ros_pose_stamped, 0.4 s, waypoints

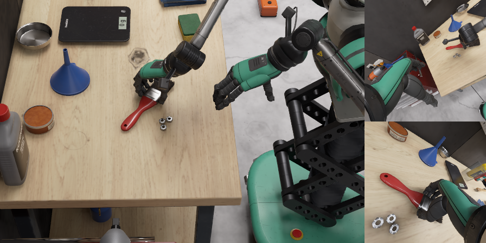R 594 66 18, 1 0 -100, 86 -52 1, 49, tips 15 14 125, 21 79 126, 4 78 125, -12 77 122, -28 74 109. L 384 321 283, 0 0 -100, -100 0 0, 96, tips 15 12 123, 21 -106 124, 4 -106 125, -13 -107 122, -28 -104 102. Camera 582 1242 1271, -4 -65 -76, -100 4 3
right_pose: {position: {x: 0.5939, y: 0.0658, z: 0.0184}, orientation: {x: 0.871, y: 0.491, z: 0.005, w: 0.004}}
right_gripper: {position: 0.0492}
right_thumb: {thumb_x: 0.0152, thumb_y: 0.0144, thumb_z: 0.1245}
right_index: {index_x: 0.0209, index_y: 0.0790, index_z: 0.1257}
right_middle: {middle_x: 0.0039, middle_y: 0.0782, middle_z: 0.1251}
right_ring: {ring_x: -0.0123, ring_y: 0.0774, ring_z: 0.1215}
right_little: {little_x: -0.0278, little_y: 0.0742, little_z: 0.1093}
left_pose: {position: {x: 0.3838, y: 0.3209, z: 0.2832}, orientation: {x: 0.707, y: -0.707, z: 0.000, w: 0.001}}
left_gripper: {position: 0.0960}
left_thumb: {thumb_x: 0.0150, thumb_y: 0.0120, thumb_z: 0.1231}
left_index: {index_x: 0.0211, index_y: -0.1057, index_z: 0.1242}
left_middle: {middle_x: 0.0040, middle_y: -0.1062, middle_z: 0.1253}
left_ring: {ring_x: -0.0126, ring_y: -0.1069, ring_z: 0.1215}
left_little: {little_x: -0.0282, little_y: -0.1044, little_z: 0.1022}

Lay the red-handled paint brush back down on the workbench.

right_pose: {position: {x: 0.5877, y: 0.0601, z: 0.0640}, orientation: {x: 0.871, y: 0.492, z: 0.005, w: 0.004}}
right_gripper: {position: 0.0717}
right_thumb: {thumb_x: 0.0153, thumb_y: 0.0009, thumb_z: 0.1246}
right_index: {index_x: 0.0209, index_y: 0.0924, index_z: 0.1257}
right_middle: {middle_x: 0.0039, middle_y: 0.0927, middle_z: 0.1252}
right_ring: {ring_x: -0.0123, ring_y: 0.0923, ring_z: 0.1216}
right_little: {little_x: -0.0278, little_y: 0.0925, little_z: 0.1084}
left_pose: {position: {x: 0.3837, y: 0.3209, z: 0.2836}, orientation: {x: 0.707, y: -0.707, z: 0.000, w: 0.000}}
